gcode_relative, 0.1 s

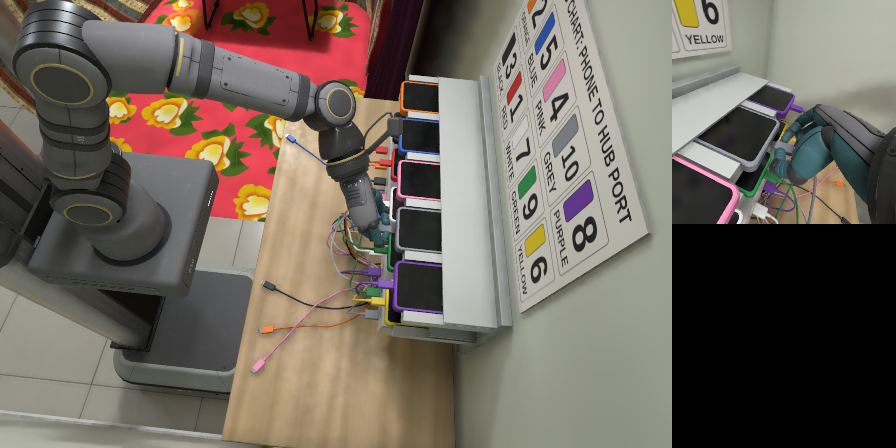R 536 -18 237, 55 -3 -83, -3 -100 2, 3, tips 14 27 90, 15 48 91, 6 38 53. Base. Camera 459 -325 832, -1 46 -89, 99 10 4

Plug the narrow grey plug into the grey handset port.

G91 G1 X0.0 Y0.0 Z0.0 A0.0 B0.0 C0.0 S0.0
